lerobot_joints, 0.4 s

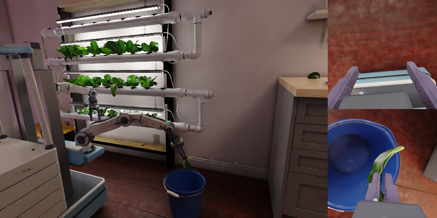R joints 72 61 49 5 46 -94, 509 -834 412, 18 -36 -91, 29 -87 40, 6. L joints -29 8 103 0 69 29, 602 9 574, 0 0 -100, 0 -100 0, 80. Torso joints 169. Camera -654 -1199 1065, 89 39 -24, 39 -92 -3
{"right_j1.pos": 71.8, "right_j2.pos": 60.6, "right_j3.pos": 49.3, "right_j4.pos": 4.9, "right_j5.pos": 46.5, "right_j6.pos": -93.7, "right_grip.pos": 8, "left_j1.pos": -28.6, "left_j2.pos": 8.1, "left_j3.pos": 103.0, "left_j4.pos": 0.0, "left_j5.pos": 68.7, "left_j6.pos": 28.6, "left_grip.pos": 100, "t1.pos": 169.2}

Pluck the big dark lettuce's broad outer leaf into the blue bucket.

{"right_j1.pos": 71.8, "right_j2.pos": 60.6, "right_j3.pos": 49.2, "right_j4.pos": 4.9, "right_j5.pos": 46.5, "right_j6.pos": -93.7, "right_grip.pos": 0, "left_j1.pos": -28.6, "left_j2.pos": 8.2, "left_j3.pos": 103.0, "left_j4.pos": 0.0, "left_j5.pos": 68.7, "left_j6.pos": 28.6, "left_grip.pos": 100, "t1.pos": 125.2}
